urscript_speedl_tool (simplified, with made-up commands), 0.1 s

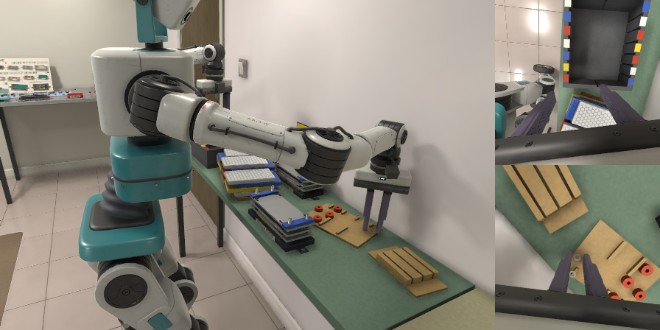R 348 474 760, 0 100 0, -94 0 33, 23. L -117 323 1229, 0 100 0, 77 0 64, 91. Base. Camera 500, 1 37 93, 100 -2 0

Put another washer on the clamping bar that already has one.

right: speedl(in_tool([0.001, 0.000, 0.022, 0.00, 0.00, 0.00]), a=5)
right: rq_move(209)
left: speedl(in_tool([0.000, 0.000, 0.000, 0.00, 0.00, 0.00]), a=5)
left: rq_move(74)
set_base([0.000, 0.000, 0.00])
